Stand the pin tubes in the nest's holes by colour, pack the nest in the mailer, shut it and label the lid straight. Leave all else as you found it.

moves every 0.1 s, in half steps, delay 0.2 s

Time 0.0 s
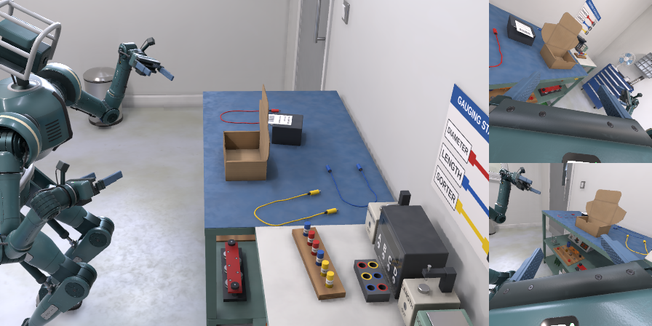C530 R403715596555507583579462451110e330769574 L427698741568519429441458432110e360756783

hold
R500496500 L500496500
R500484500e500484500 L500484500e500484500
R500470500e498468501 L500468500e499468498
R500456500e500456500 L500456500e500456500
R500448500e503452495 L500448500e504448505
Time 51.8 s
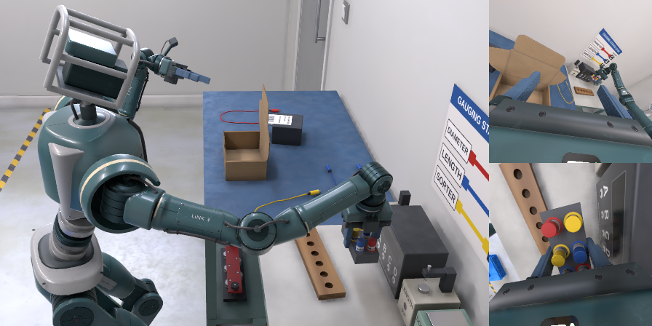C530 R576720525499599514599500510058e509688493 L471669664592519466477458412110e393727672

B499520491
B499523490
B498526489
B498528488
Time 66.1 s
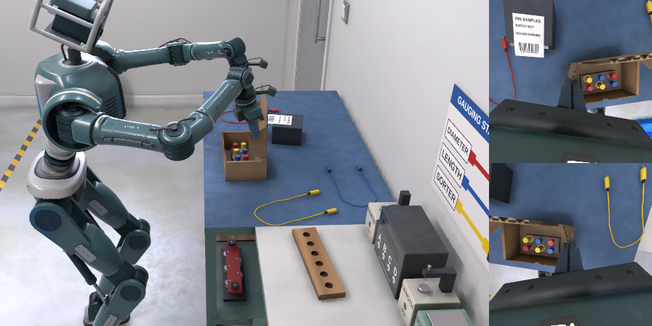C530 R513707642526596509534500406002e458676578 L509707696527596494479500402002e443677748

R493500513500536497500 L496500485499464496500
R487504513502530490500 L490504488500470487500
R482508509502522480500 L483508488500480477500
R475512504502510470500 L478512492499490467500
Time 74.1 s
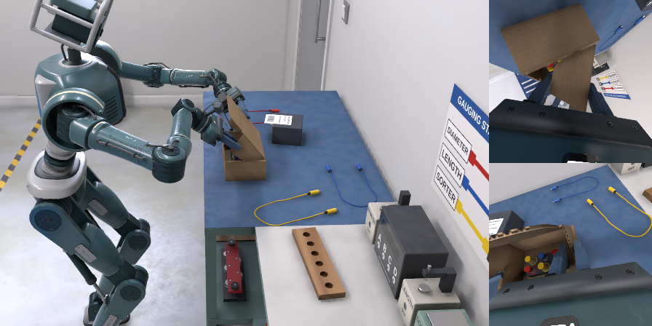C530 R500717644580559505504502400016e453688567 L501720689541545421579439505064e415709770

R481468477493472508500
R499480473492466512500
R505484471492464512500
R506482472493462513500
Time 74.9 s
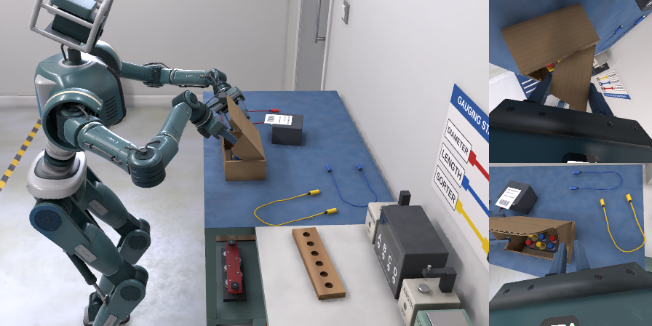C530 R496707635564571530545497411017e442680548 L501720689541545421579439505064e415709770

R514476492492462512538
R516474497492462512500
R517472505491464515500
R518472506491464515500
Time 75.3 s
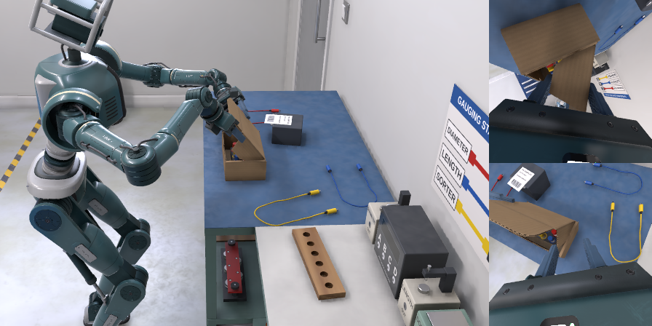C530 R499701633546579542570497429057e440676546 L501720689541545421579439505064e415709770

R518472506492462512500
R519472505492462512500
R518470506492464512500
R517472512492464512500
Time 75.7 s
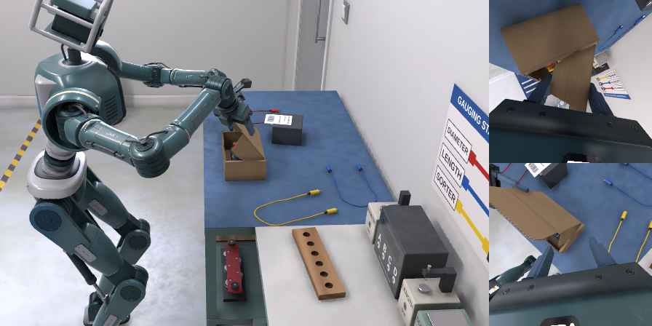C530 R503695634526585546587501450068e445673552 L501720689541545421579439505064e415709770

R516476520492462512500
R514484540492464512500
R511492568492466512500
R507500592493468511500
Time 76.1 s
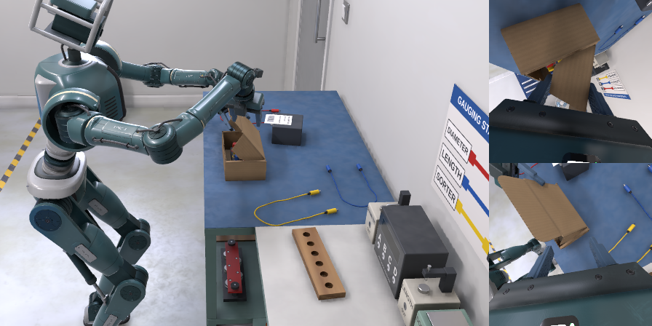C530 R506690637508589546596506472068e451670561 L501720689541545421579439505064e415709770

R504508607492470509500
R504510610493472508500
R505508611493474508500
R503508587495480507500
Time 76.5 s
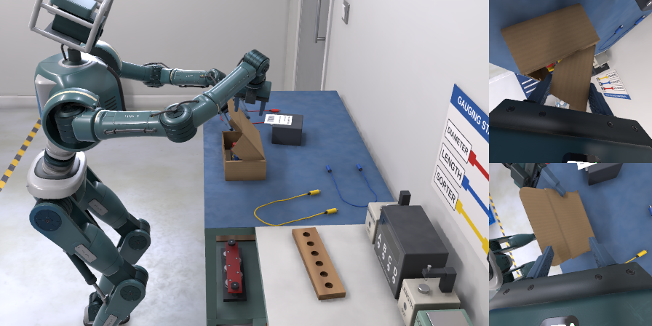C530 R507690657491591540599513494068e459666583 L501720689541545421579439505064e415709770

R501506546498490504500
R502502509500498500500
R502500499
hold
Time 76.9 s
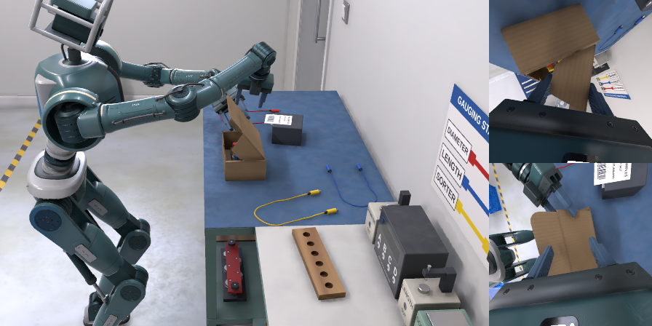C530 R507692671482591536598517506068e460663607 L501720690541545421579439505064e415709770

R493506501500500500500
R476522499
R462536497
R459544497
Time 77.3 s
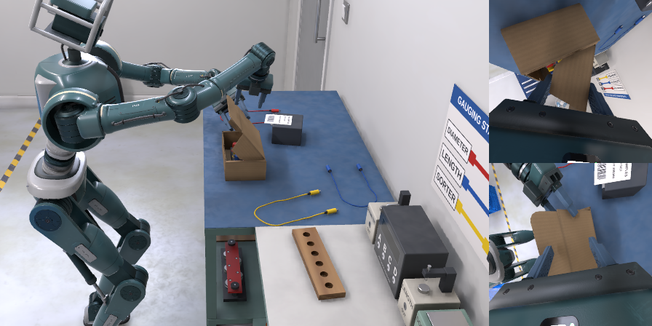C530 R506692671482591536598517506068e460663606 L501720689541545421579439505064e415709770

R466550499
R479558499500498500500 L500500500
R493560501501498494500
R508558501500498484500
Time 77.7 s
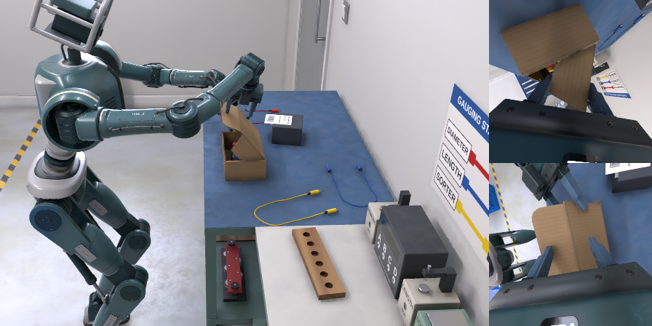C530 R499701671483591537598517506068e461670596 L501720689541545421578437505064e414709771

R524552501
R532548502498500504500
R530540502498500514500
R517524499499500511500
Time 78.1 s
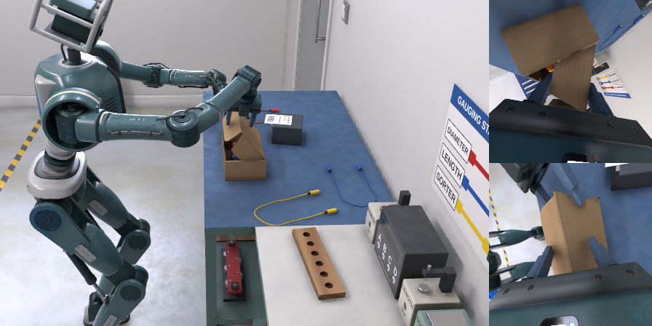C530 R501711671487592537599511507068e461675593 L501720689541545421578438505064e414709771

R507510499
hold
hold
L500500500500500500514
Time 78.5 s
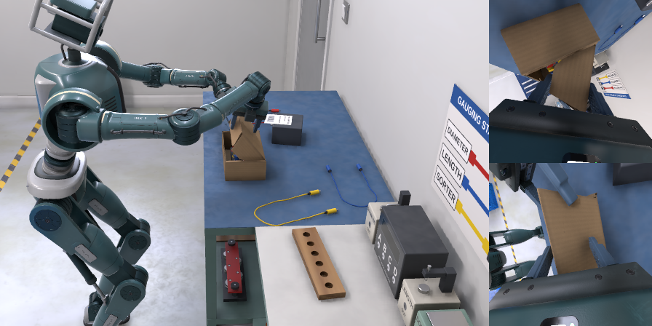C530 R503715671481591536598518507068e461677599 L501720689541545421578438505064e415709770

hold
hold
hold
L491492515
L471476547501498502500
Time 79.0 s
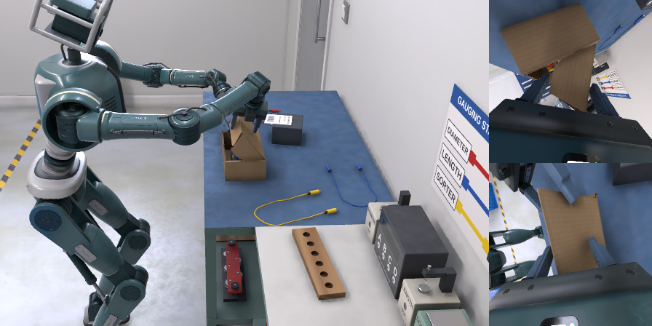C530 R503715671481591536598518507068e461677599 L501720689541545421578438505078e415709770

L466466576502496496460
L487472592502498486460
R499508498499500493500 L515484596504502476460
R490518498501498482500 L536496596506504469467
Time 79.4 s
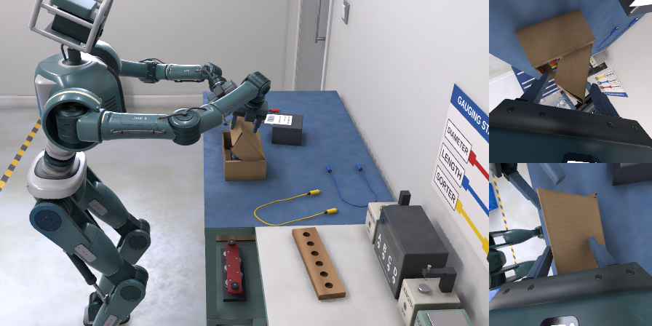C530 R503715671481591536598518507068e461677599 L496716698543545422578437506075e408706776

R483524495501498476500e496506444 L547500593507504464500e493508501
R485526497501498473500 L550502591507504464500
R487524497501498473500 L550502591507504464500
R490524498501498473500 L549504589507504464500
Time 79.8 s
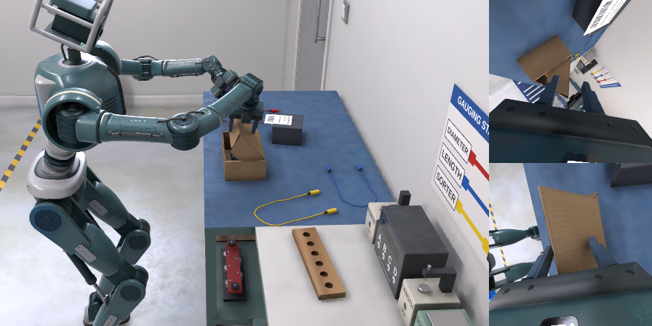C530 R501717671490592537599507508069e461678592 L501714718550538422563423502039e403706779

R493524498500500474500 L552512571506504467500
R493526498500500474500 L557530536504502473500
R493524498501500482500 L551536505503502482500
R493522498500500500500 L529522495
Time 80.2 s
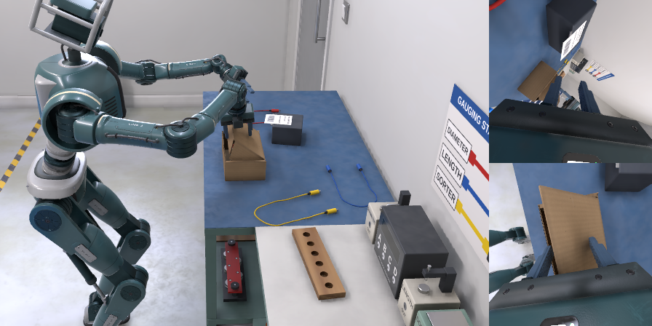C530 R499722671512592539598484508069e459679582 L513715737556527422539408496033e409711773

R492522499498500517500
R490522498497500525500 L500502500
R487520497497500528510
R486520498497500528500
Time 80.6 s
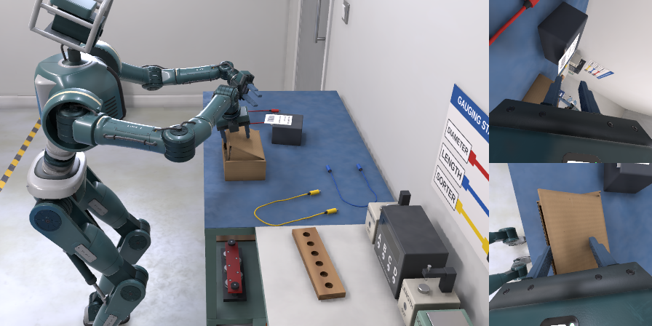C530 R498724671513591539598482508069e459681581 L518719737557525422534406495033e412712771

R486520498496500527500
R487520497497500525500
R487518497496500521500
R492514499497500513500
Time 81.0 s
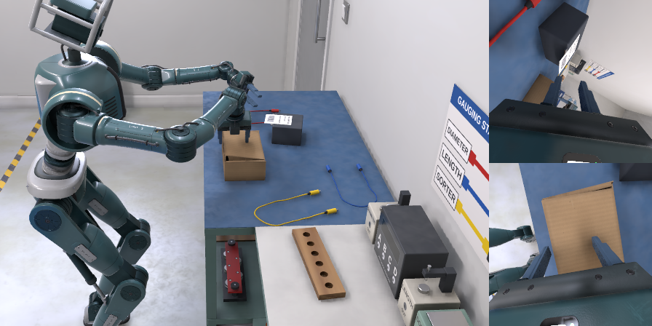C530 R495727670496593538600501508080e460683585 L518719737557525422534406495033e412712771

R496496501
R496468501
R498440501
R500426500
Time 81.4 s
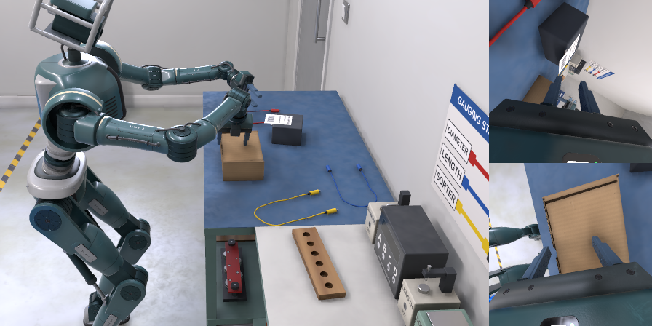C530 R494728670490592537599508508079e460683586 L518719737557525422534406495033e412712771

R502440499
R500468500
hold
hold
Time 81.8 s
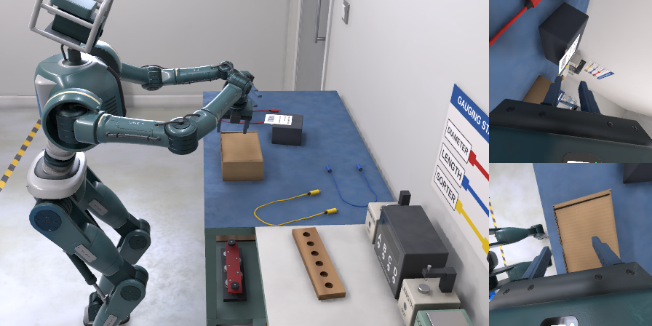C530 R493715670489592537599508508079e460677587 L518719737557525422534406495033e412712771

hold
hold
L514524479
L527546457499502498500
L531544449499504498500
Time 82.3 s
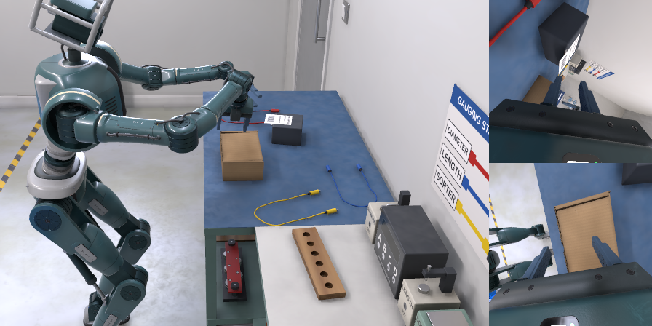C530 R493714670489592536599509508079e460677587 L519721736557525422534406495033e413712770

L530526455
L529514459
L527510460
L516508475
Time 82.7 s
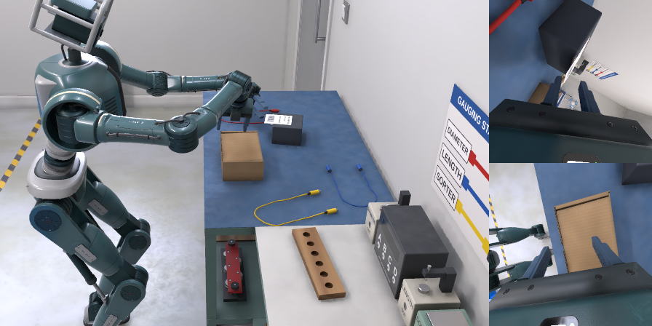C530 R493714670489592536599509508079e460677587 L525727727556524421533406495033e418715764

hold
L501500502
L501500502500500500467
hold
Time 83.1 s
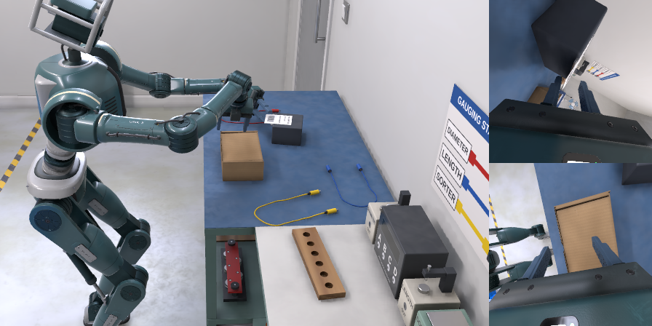C530 R493714670489592536599509508079e460677587 L527729722556524421533406495033e422715760

hold
hold
hold
hold
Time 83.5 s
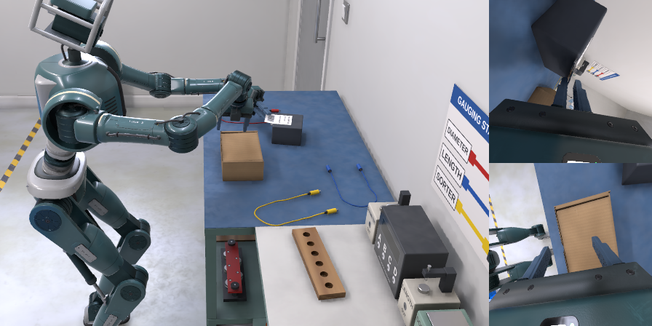C530 R493714670489592536599509508079e460677587 L527729722556524421533406495008e422715760

hold
hold
R517500483502500493460 L478498505
R535500467503500487460 L455494508
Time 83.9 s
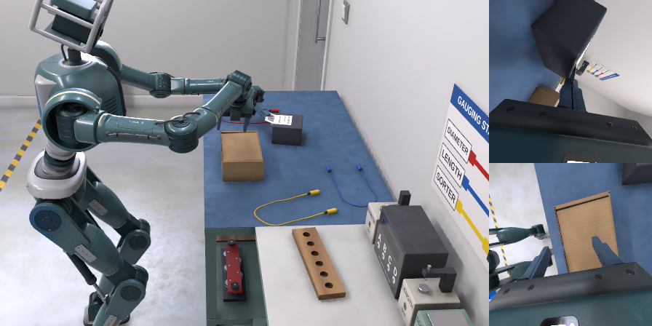C530 R493714670489592536599509508079e460677587 L528729722556524421533406495000e422715760

R541498459503502485460 L440476512
R540498460503502485460 L442452508500500503500
R541500459503500485460 L443430497500498503500
R541500459503500485460 L445422480500498500500
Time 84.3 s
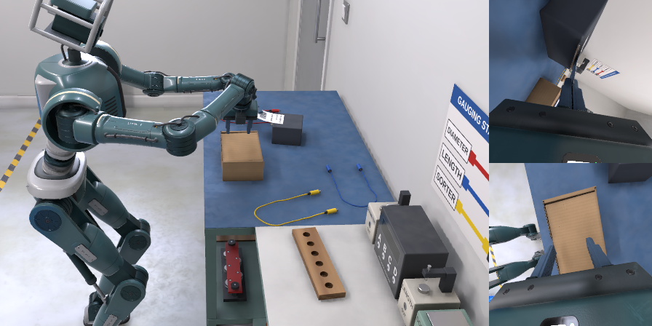C530 R500714664497592538600500507054e460677583 L519725724556524421534406495000e414716766

R541498459503502485460 L450442448499496498500
R540498463504502486500 L456470417500492500500
R526500474502500490500 L461490398500490500500
L466496397500488500500e497494505
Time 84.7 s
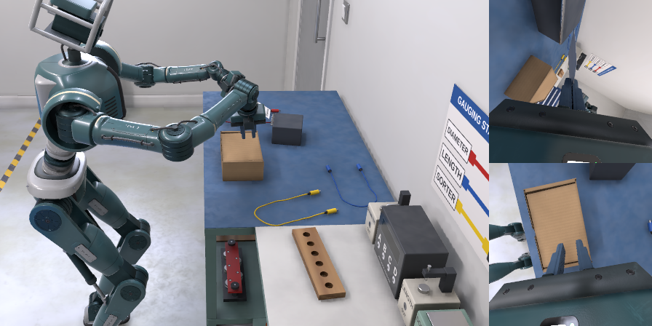C530 R509714655507591541599489507018e458677577 L508712717559525423534406496000e405711775

L468500403497490500500e509494498
L469498407497490500500e517490496
L469500410498492501500
L467498408500492500500
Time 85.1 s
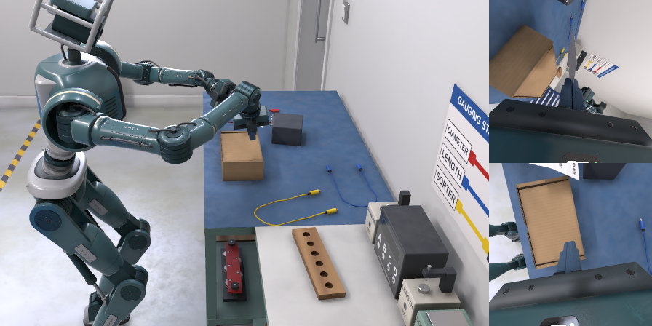C530 R511714653510590542599486507000e457678574 L501711696565525428534406498000e404709777

L469500407500490500500
L471500403500488500500
L475500415500488500500e523570420
L485498453
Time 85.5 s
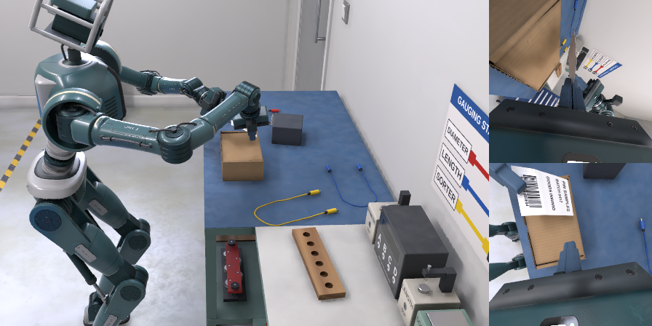C530 R511714653510590541599486507000e457678575 L495711676569525433535406501000e409717770

hold
hold
hold
hold
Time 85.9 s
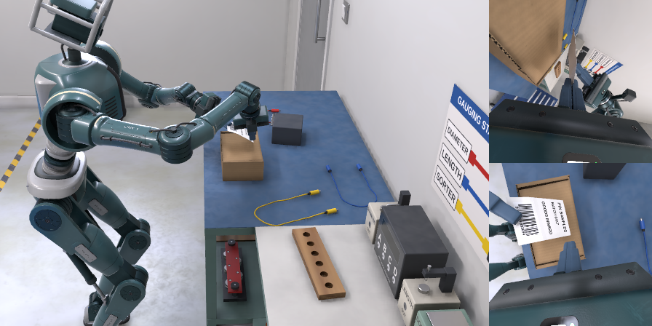C530 R511714653510590541599486507000e457678575 L492711668572525436535406502000e412726759

R500520526 L502524506499502498500
R499536547 L503548510
R497532541 L502556509
L500546503
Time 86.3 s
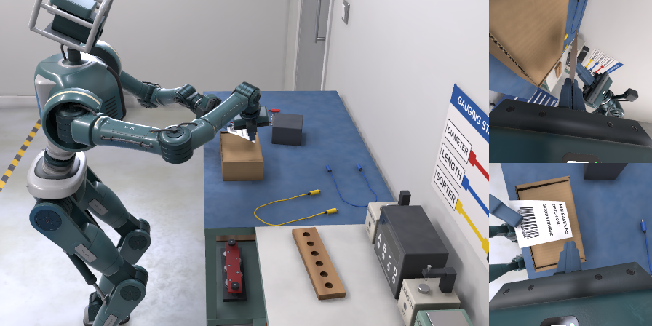C530 R511717656510590541599486507000e458678576 L493714668572525435534406502000e411726760

R500500500 L499542498e487508503
R501502504 L500540500e490506503
R499514531 L501526502e493504501
R497528554 Le497502500
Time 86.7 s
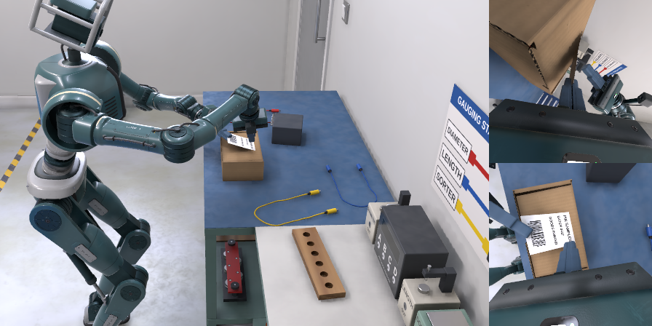C530 R511719660510590541599486507000e459680579 L493725669572524435534406502000e406729760

R497536557
R499536540
R499532521
R498530507
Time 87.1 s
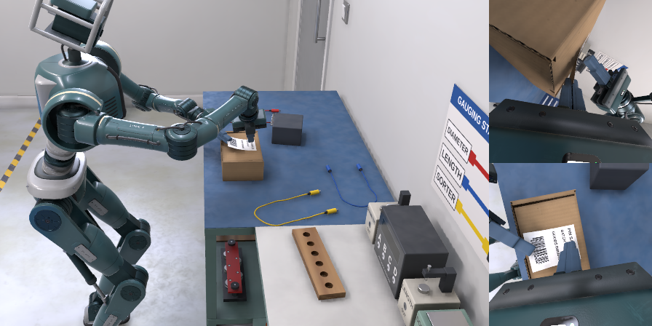C530 R510726670510591541599486507000e460683587 L493727669572524435534406502000e405730760

R498518501
hold
hold
L500500500500502500514
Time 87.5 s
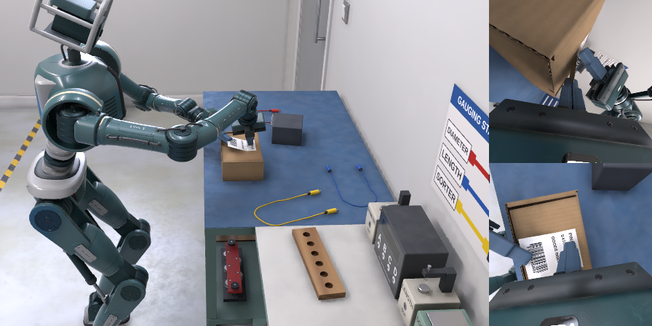C530 R510728671510590542599486507000e460684588 L493726669572524435534406502000e405730760

L500500500500502500512
hold
hold
L493498508
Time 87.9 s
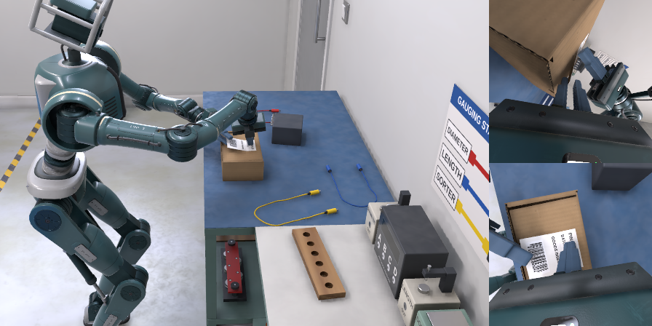C530 R510728671510590542599486507000e460684588 L493726669571524434534406502012e406729761

L479492522
L469488532
L466488538
R500500500 L471484547498502501540
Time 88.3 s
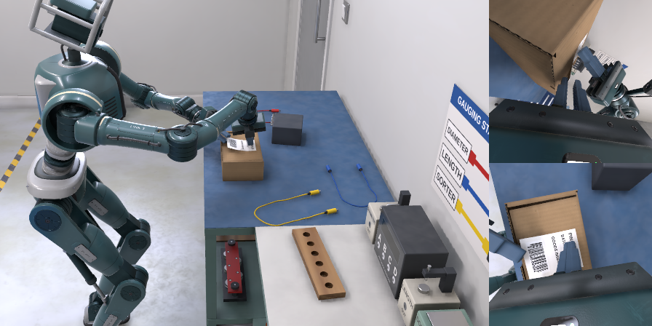C530 R510728671510590542599486507000e460684588 L490725672571524434534406502012e404728763

R500482500 L479474563498502501540
R482474499 L487466580501500502540e467420570
R449480497 L492458589500500500540e465398574
R442504495 L495460589500500500540
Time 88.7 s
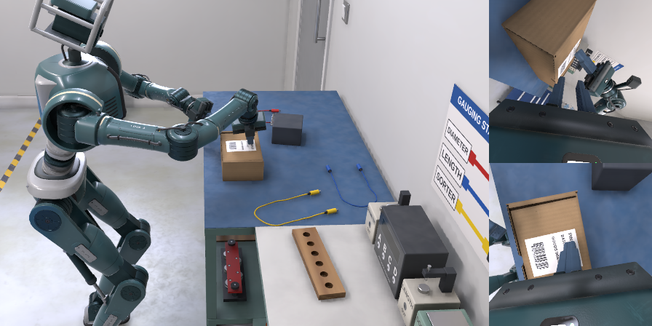C530 R509726671510590541599486507000e460683587 L484720685571525434534406502032e395717776

R468524498 L498462587500500500539
R492532499 L499468575
R500520500501500502500 L502480547e481436521
R500502500 Le495474507
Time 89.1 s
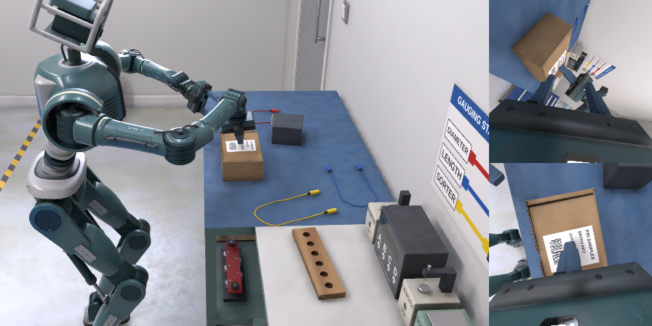C530 R501728671510590541599486507000e459683582 L483712701571525434534406502063e388700786

R500486500
R490472500
R463470499
R445490495
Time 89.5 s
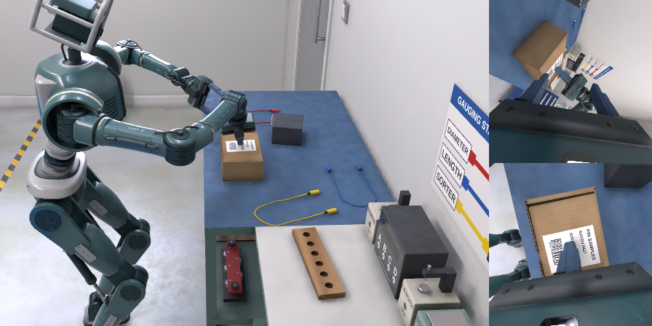C530 R501727671510590542599486506000e459684582 L483711705571525434534406502080e386692789

R461522496
R486540498
R498530501
hold
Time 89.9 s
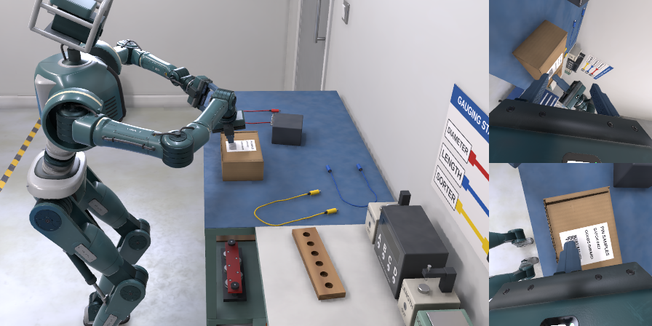C530 R493728670510590542599486506000e458683578 L483711705571525434534406502080e386692789

hold
R500474500
R502442496498500501540
R512430477500500500540
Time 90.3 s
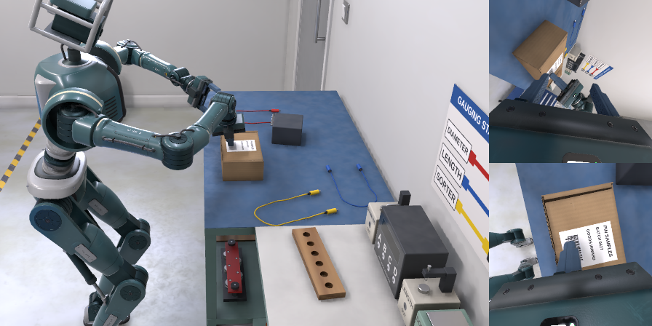C530 R493729670510590542599486506000e458685578 L483711705571525434534406502080e386692789

R524442453500500500540
R531452437500500500540
R531452437500500500540
R530452438500500500540
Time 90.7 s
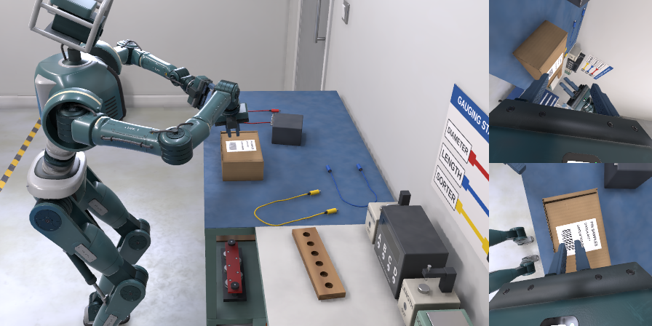C530 R497715662510590542599486507026e457678574 L483711705571525434534406502080e386692789

R528454442500500500540
R518472462500500500536
hold
hold
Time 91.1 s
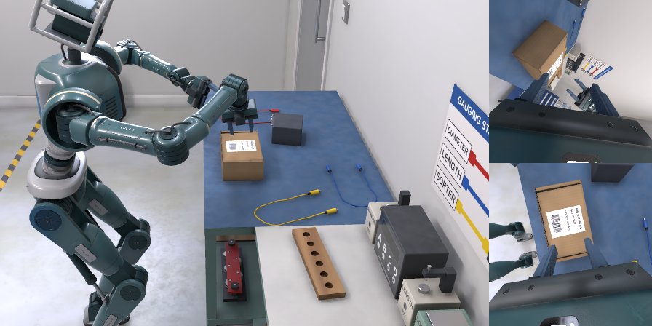C530 R502707651510590542599486506057e455676569 L483711705571525434534406502080e386692789

hold
hold
hold
hold
